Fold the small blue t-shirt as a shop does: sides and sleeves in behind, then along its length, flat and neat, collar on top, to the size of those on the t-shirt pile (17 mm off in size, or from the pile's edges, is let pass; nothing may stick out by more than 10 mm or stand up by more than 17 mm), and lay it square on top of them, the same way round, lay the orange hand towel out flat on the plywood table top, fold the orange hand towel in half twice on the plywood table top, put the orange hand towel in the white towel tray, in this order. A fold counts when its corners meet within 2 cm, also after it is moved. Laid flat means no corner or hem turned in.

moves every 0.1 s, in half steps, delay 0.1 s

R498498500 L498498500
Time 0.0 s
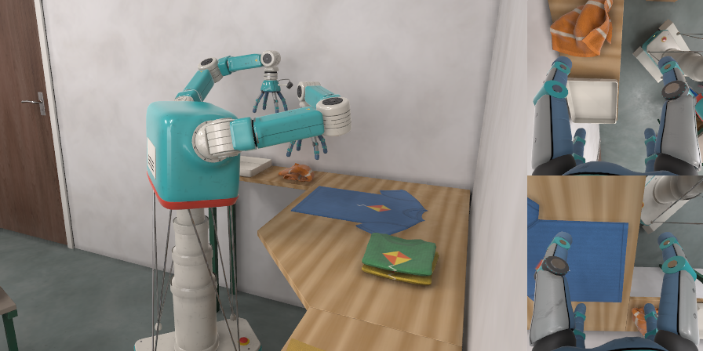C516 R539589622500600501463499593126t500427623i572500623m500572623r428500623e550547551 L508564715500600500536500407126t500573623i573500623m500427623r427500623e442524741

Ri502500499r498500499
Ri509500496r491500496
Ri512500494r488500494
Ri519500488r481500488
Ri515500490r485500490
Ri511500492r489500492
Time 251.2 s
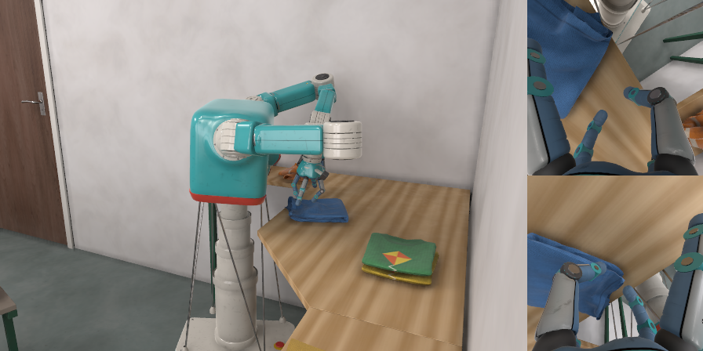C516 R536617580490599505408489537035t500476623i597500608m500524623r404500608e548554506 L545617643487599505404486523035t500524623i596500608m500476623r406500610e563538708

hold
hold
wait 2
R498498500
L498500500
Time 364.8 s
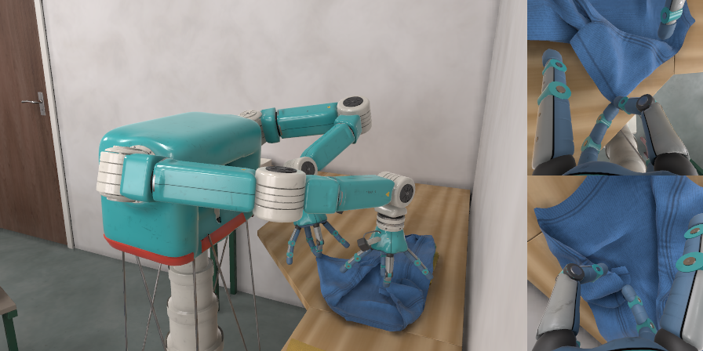C516 R571628471500600500515500599031t500478623i596500608m500522623r404500608e508565437 L534626496520594473525468409000t500507621i583500619m500497618r425500622e567548561

hold
R498498500
hold
hold
R498506506502508500500m500499500
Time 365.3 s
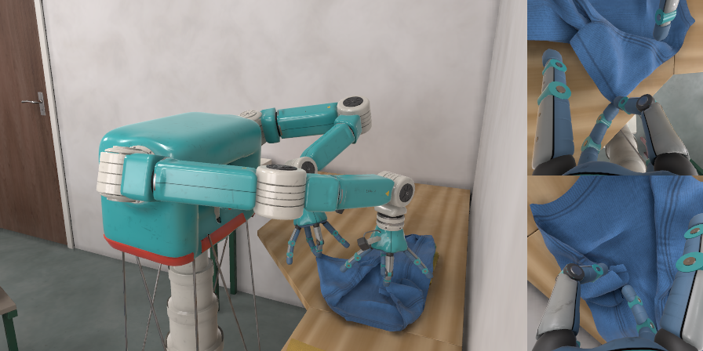C516 R571628471500600500515500599031t500478623i596500608m500522623r404500608e508565437 L534626496520594473525468409000t500507621i583500619m500497618r425500622e567548561

R499516510506516498500m500501500
R499524514508520496500t500504498i499500501m500495498r501500501
R499528514508520496500t500501500i500500501m500498500r500500501
R499530510508516498500t500503499i499500501m500495499r501500501
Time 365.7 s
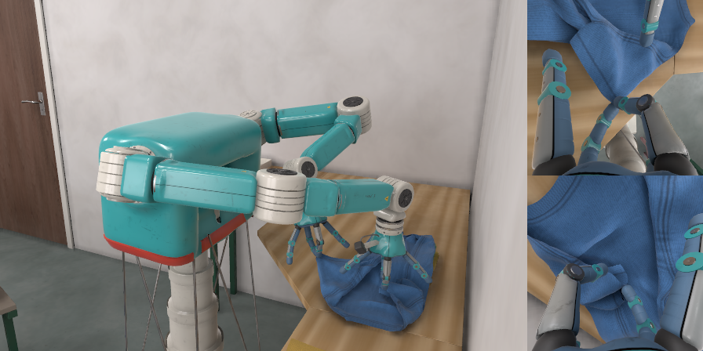C516 R571631473501600504525496597029t500479623i596500608m500522623r404500608e507567436 L534626496520594473525468409000t500507621i583500619m500497618r425500622e567548561

R500526506506510498500t500507497i496500503m500490496r503500503
R498520502502506498500t500499501i500500499m500501501r500500499
R498512502i503500497m500503502
Ri503500497
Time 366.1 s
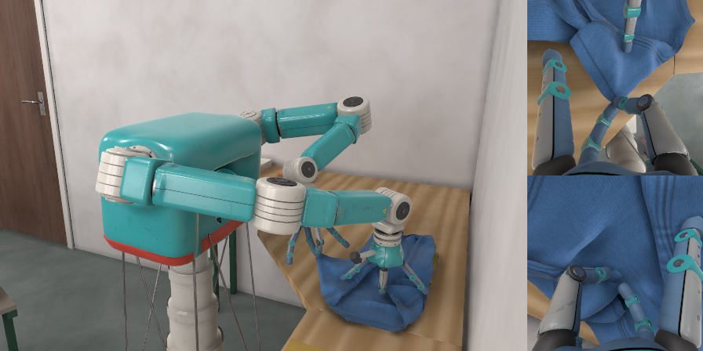C516 R571637474503600508533491594017t500484621i592500612m500515620r406500611e507572436 L534626496520594473525468409000t500507621i583500619m500497618r425500622e567548561

R498500500t500499501i504500496m500502501
R498498498t500505498i503500498m500494498r498500498
R498496496t500511496i501500499m500486494r500500499
R498496496t500516492i498500501m500478488r502500502
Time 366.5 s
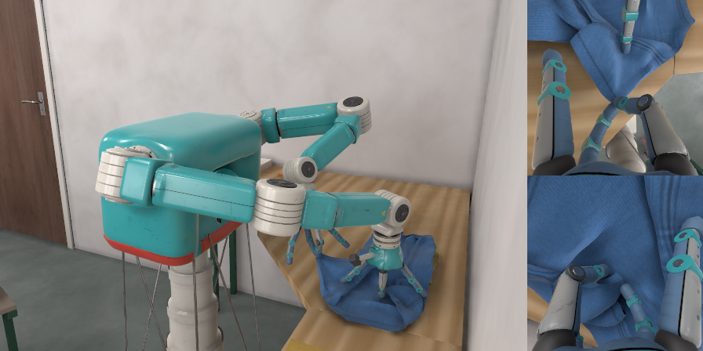C516 R571638474503600508533492594024t500481623i593500612m500519623r407500611e507572436 L534626496520594473525468409000t500507621i583500619m500497618r425500622e567548561

R496496496t500518490i495500504m500475484r504500503
R496498496t500514491i495500504m500481487r504500503
R496498498t500513492i495500504m500482487r504500503
R496498498t500514491i494500504m500480486r504500503
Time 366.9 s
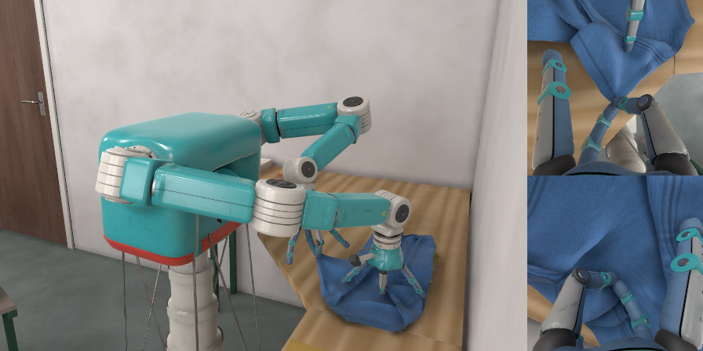C516 R571638473503600508533492594000t500492618i589500614m500505617r412500615e507572435 L534626496520594473525468409000t500507621i583500619m500497618r425500622e567548561

R496496496t500516490i494500504m500479484
Rt500518488i495500503m500477482r502500501
R498498496i495500503m500476481
R498498496t500519487m500475480
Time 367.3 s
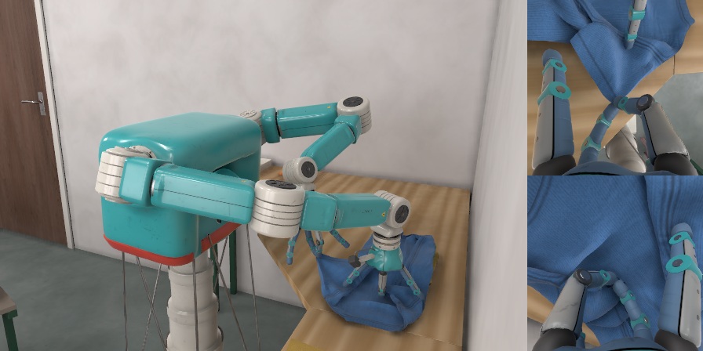C516 R571638472503600508533492594000t500493620i584500618m500505618r415500618e506572434 L534626496520594473525468409000t500507621i583500619m500497618r425500622e567548561

R496496496t500519486i496500502m500474479
Rr497500498
Ri497500501m500477481
Rt500521484i497500501m500477480
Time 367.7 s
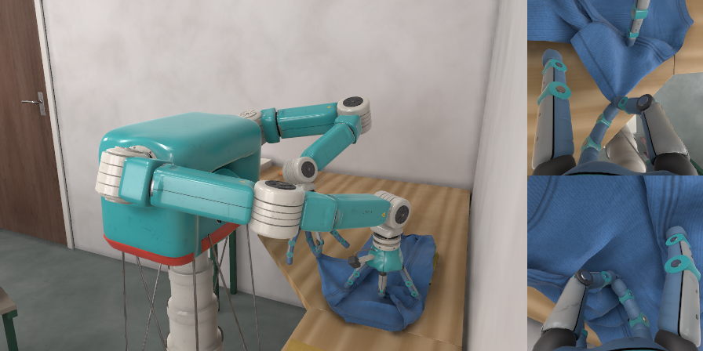C516 R570638472503600508533492594000t500492621i580500620m500503618r419500620e506572433 L534626496520594473525468409000t500507621i583500619m500497618r425500622e567548561

Ri497500502m500476479
Rt500522483i496500502
hold
Ri498500500
Ri499500500
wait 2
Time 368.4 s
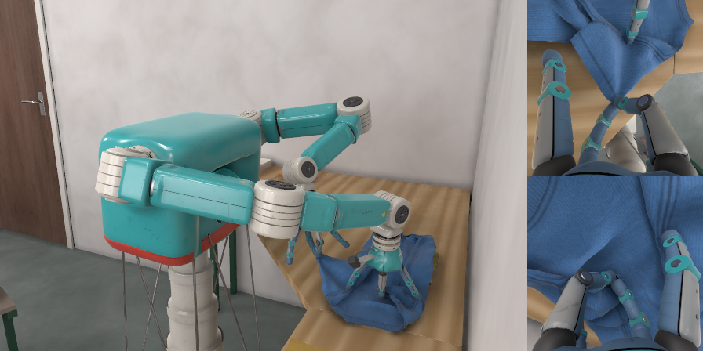C516 R570638472503600508533492594000t500492621i576500621m500503618r418500619e506572433 L534626496520594473525468409000t500507621i583500619m500497618r425500622e567548561

R500486498498494500500
R500472496494486502500
R500464496492484502500
R500466498492484502500
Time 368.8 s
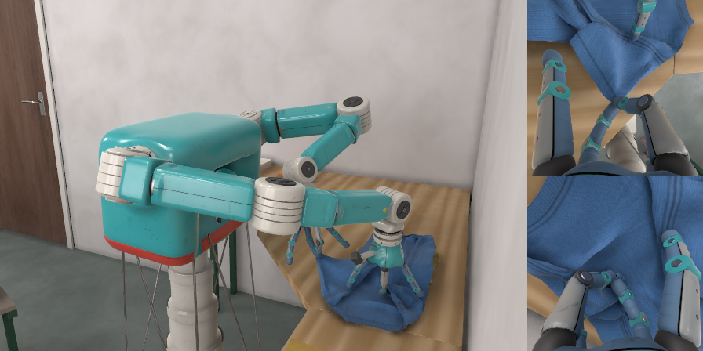C516 R570635471502600505527495596000t500492621i576500621m500503618r418500619e507570433 L534626496520594473525468409000t500507621i583500619m500497618r425500622e567548561

R500466496492482502500
R502468496494484502500
R500478498496490502500
hold
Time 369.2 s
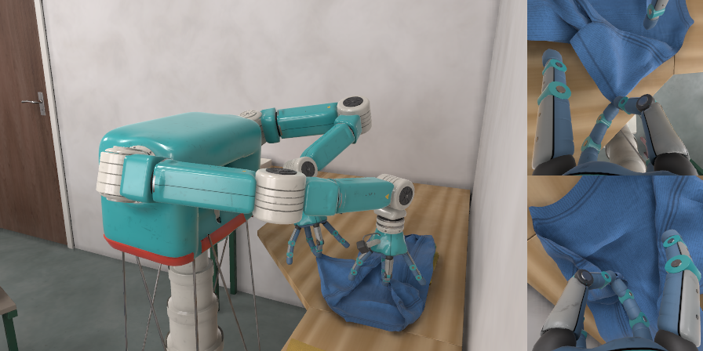C516 R571628470500600500515500599000t500492621i576500621m500503618r418500619e507566435 L534626496520594473525468409000t500507621i583500619m500497618r425500622e567548561

hold
hold
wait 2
R506488494
R513478489
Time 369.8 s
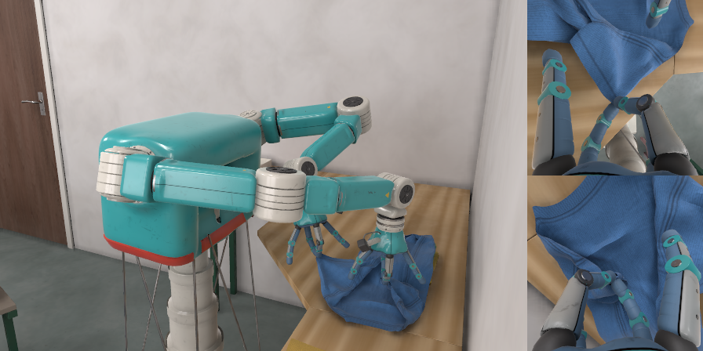C516 R571628470500600500515500599000t500492621i576500621m500503618r418500619e507566436 L534626496520594473525468409000t500507621i583500619m500497618r425500622e567548561

R517468483
R519460477
R517458479
R511458485
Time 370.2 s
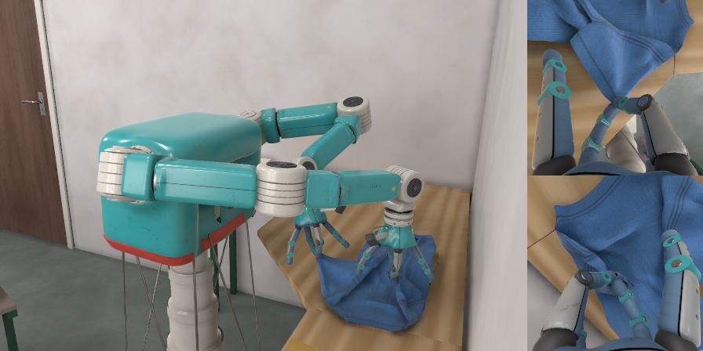C516 R575622466500600500515500599000t500492621i576500621m500503618r417500619e508563438 L534626496520594473525468409000t500507621i583500619m500497618r425500622e567548561

R501456488e500472496
R495456488
R488462491
R484472493
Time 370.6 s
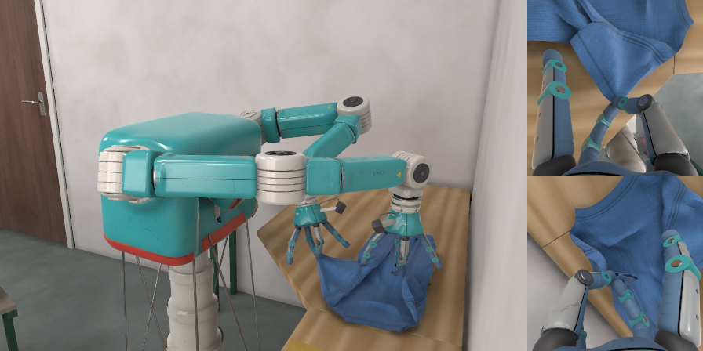C516 R576614463500600500515500599000t500492621i576500621m500503618r417500619e508558437 L534626496520594473525468409000t500507621i583500619m500497618r425500622e567547561

R480486499
R476500505
R469514510
R465522516
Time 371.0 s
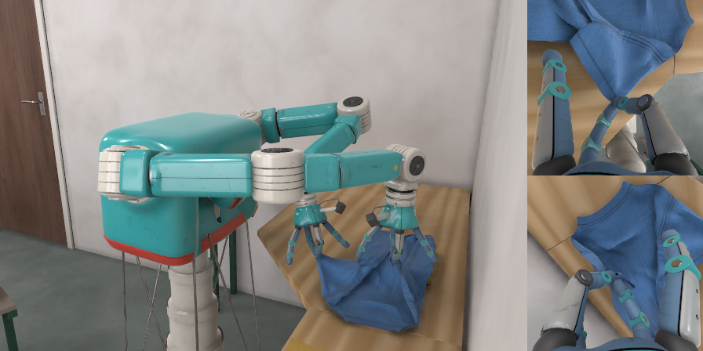C516 R571611463500600500515500599000t500492621i576500621m500503618r417500619e506556430 L534626496520594473525468409000t500507621i583500619m500497618r425500622e567548561

R467526516
R475524515
R485512509
R494502504
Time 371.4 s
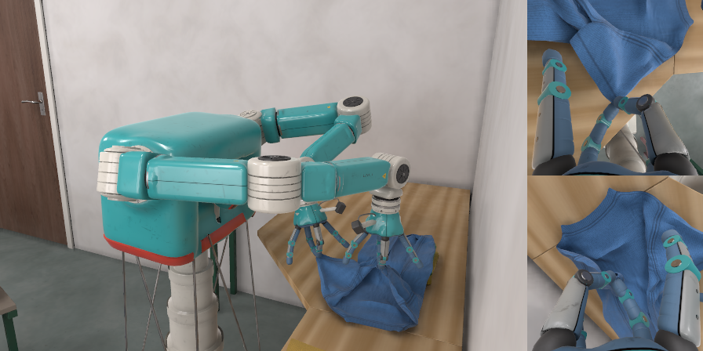C516 R565617466500600500515500599000t500492621i576500621m500503618r417500619e505559426 L534626496520594473525468409000t500507621i583500619m500497618r425500622e567548561

hold
hold
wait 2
R490508505504500500500
R479522511506500500500e491508481
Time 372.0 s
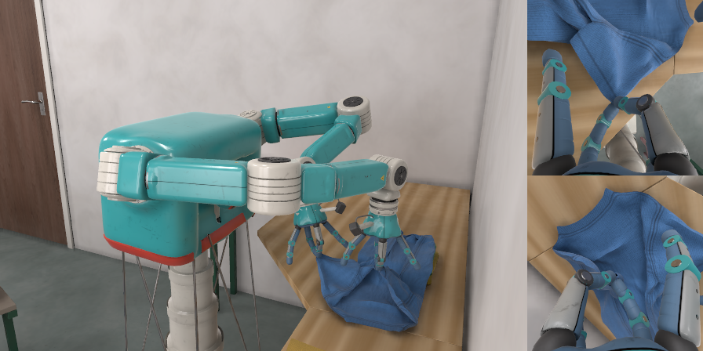C516 R565617466500600500515500599000t500492621i576500621m500503618r417500619e504559425 L534626496520594473525468409000t500507621i583500619m500497618r425500622e567547561

R471534512508500498500
R469542516510500499500
R471542514510500499500
R477536513506498498500
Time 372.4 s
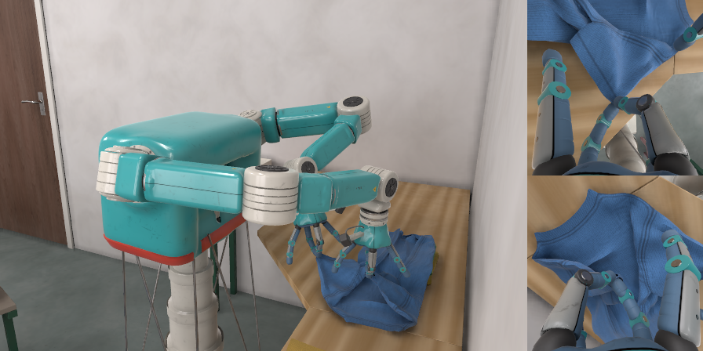C516 R559626469501600507515493599000t500492621i576500621m500503618r417500619e502564420 L534626496520594473525468409000t500507621i583500619m500497618r425500622e567548561

R483530511504494500500
R485528509504494500500
R492520506504494500500
R494512502502496500500
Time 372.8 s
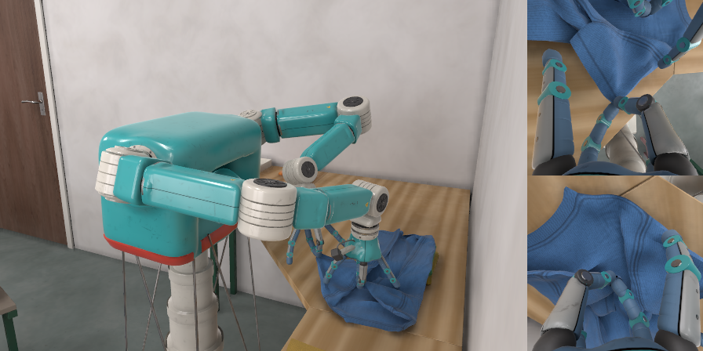C516 R556632471501600510512490599000t500492621i576500621m500503618r417500619e501567419 L534626496520594473525468409000t500507621i583500619m500497618r425500622e567547561

hold
hold
hold
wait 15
R496500498498504500500
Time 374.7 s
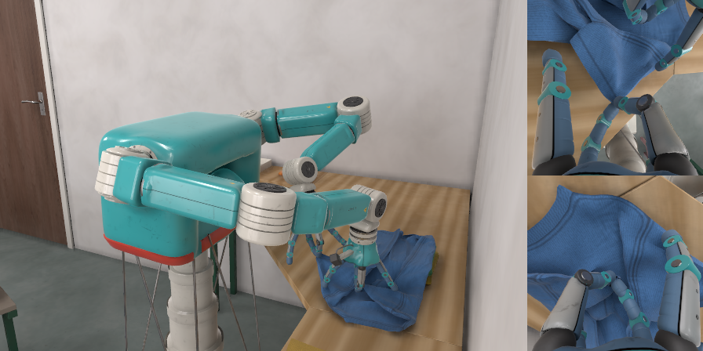C516 R556634471500599511510489599000t500492621i576500621m500503618r417500619e501569419 L534626496520594473525468409000t500507621i583500619m500497618r425500622e567547561

R492502496498508500500
R488504493498512500500
R488506491498516500500
R491506489496516500500
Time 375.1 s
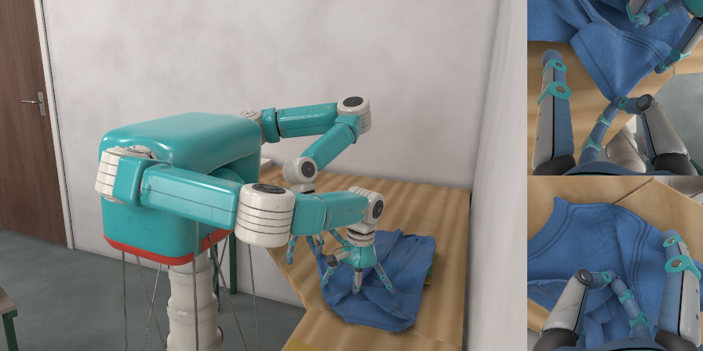C516 R554635470501600509517491598000t500492621i576500621m500503618r417500619e501569418 L534626496520594473525468409000t500507621i583500619m500497618r425500622e567547561

R492506492496512500500
R496504494498510500500
R498502496498506500500
Rt500516489i505500498m500483487r496500497
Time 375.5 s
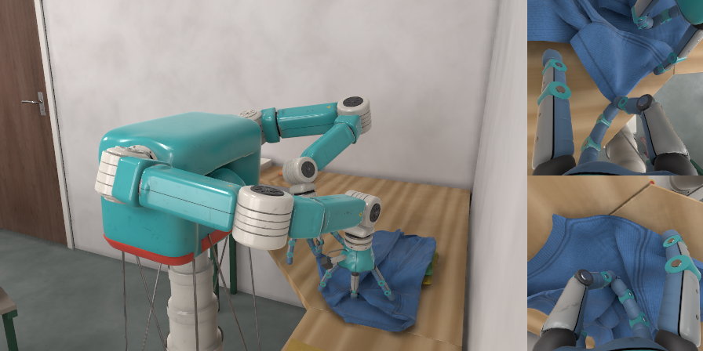C516 R553637468502600507526493596000t500492621i576500621m500503618r417500619e500569416 L534626496520594473525468409000t500507621i583500619m500497618r425500622e567547561

Rt500503497i511500494m500499499r493500495
Rt500492502i517500489m500514505r488500491
Rt500490502m500517506
Rt500489503i510500493m500516505
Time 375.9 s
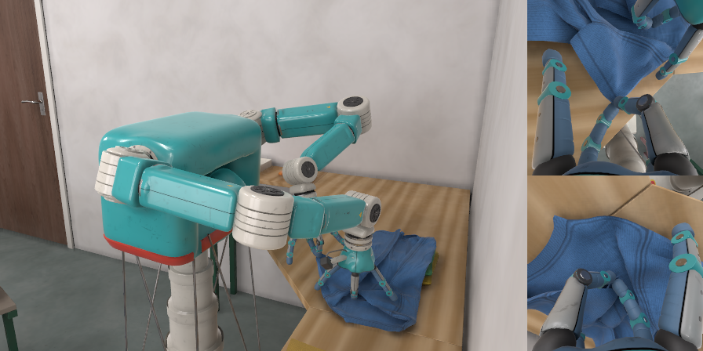C516 R553637468502600506526493596005t500489621i588500615m500507620r411500614e500569416 L534626496520594473525468409000t500507621i583500619m500497618r425500622e567547561

R498498500500502500500t500495501i505500496m500508502
Rt500499500i503500497m500502500r497500497
Rr498500498
hold
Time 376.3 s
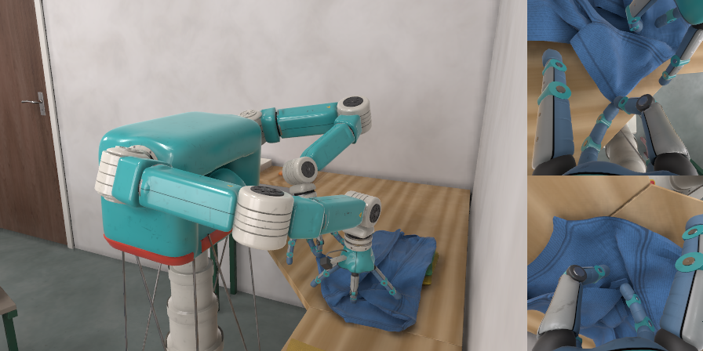C516 R553637468501600507527493596024t500482623i595500609m500518623r405500610e500569416 L534626496520594473525468409000t500507621i583500619m500497618r425500622e567547561

R498496502r497500498
R496496502i500500501
R492496502r498500498
R486492501i500500501
R484488501
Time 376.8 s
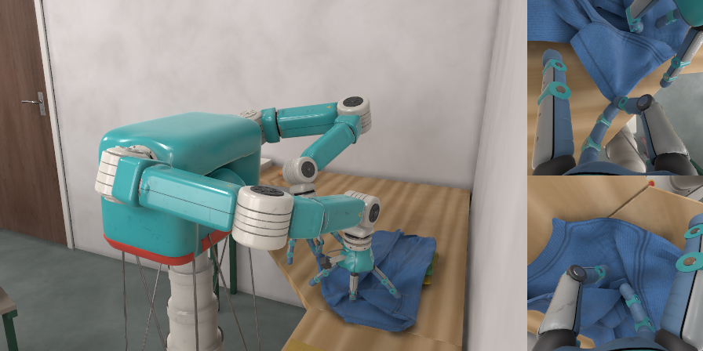C516 R552637468502600506527493596023t500482623i596500608m500518623r404500608e500569416 L534626496520594473525468409000t500507621i583500619m500497618r425500622e567547561

R486480497498498500500e498482492
R490472495496498502500i501500499e500474496
R492462492492496502500
R493452486490494501500t500499500m500501500 L498496500498500500500
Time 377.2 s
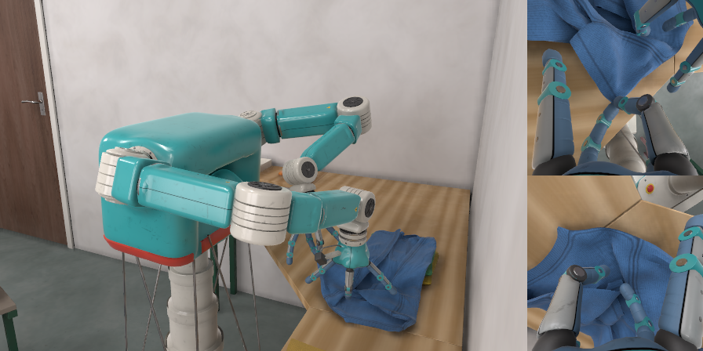C516 R550633467501600505526495596023t500482623i595500610m500518623r404500608e499566414 L534626496520594473525468408000t500507621i583500619m500497618r425500622e567548561

R494450472492492502500
R493454454496490502500t500498500m500502500
R494454430500486500500
R497458416502484500500t500498500m500502500
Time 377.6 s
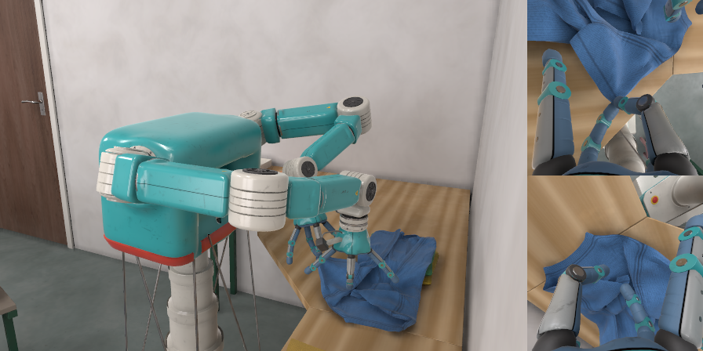C516 R548623459500600500519500598026t500480623i595500610m500519623r404500608e495558408 L534626496520594472525467409000t500507621i583500619m500497618r425500622e567548561

R501470412500486502500
R507480414500488502500t500498500m500503500
R511490420500490500500
R512494427500492500500t500498500m500503500e479496479
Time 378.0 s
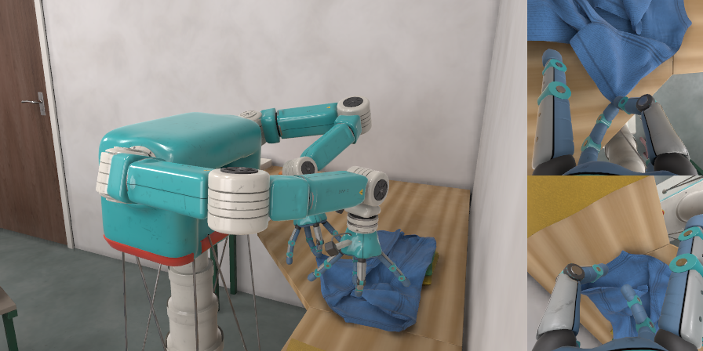C516 R549617442500600500510500600029t500479623i595500610m500521623r404500608e490557401 L534626496520594472525467409000t500507621i583500619m500497618r425500622e567548561

R514498433498492500500e487496487
R514498439498494500500t500498500
R511498451500496500500
R510496463
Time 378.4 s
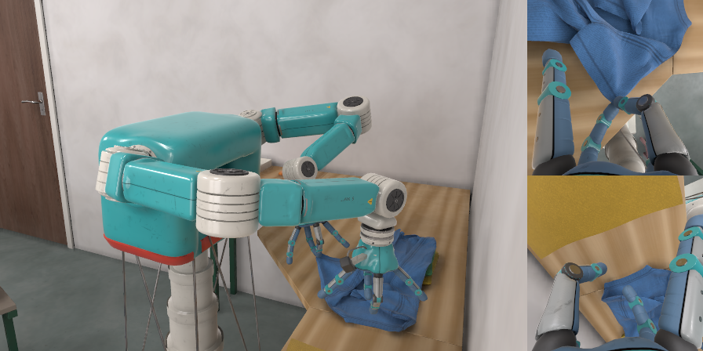C516 R553617427500600500504500600034t500477623i595500610m500524623r404500608e487556398 L534626496520594472525467409000t500507621i583500619m500497618r425500622e567548561

R505496482
hold
hold
hold
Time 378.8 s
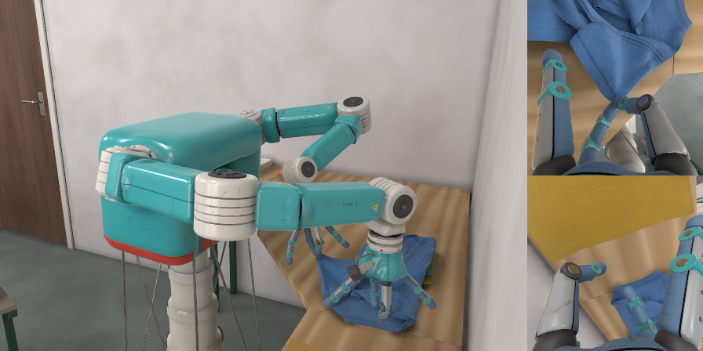C516 R554617422500600500503500600035t500476623i595500610m500524623r404500608e486557397 L534626496520594472525467409000t500507621i583500619m500497618r425500622e567548561

R500496500 L506484494506506500500
L513470485510514501500
R500496502 L520456473516522503500
R502498502 L526448467518530503500
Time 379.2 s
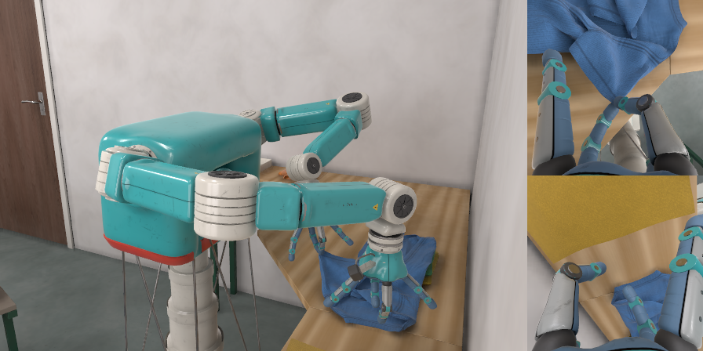C516 R554617422500600500503500600035t500476623i595500610m500524623r404500608e486557397 L537621492517596477516474405000t500507621i583500619m500497618r425500622e566542560

R502498500 L530450464518532503500
L532458466518532503500
R500496498 L534468466514534503500
R500496498 L536478466512532503500
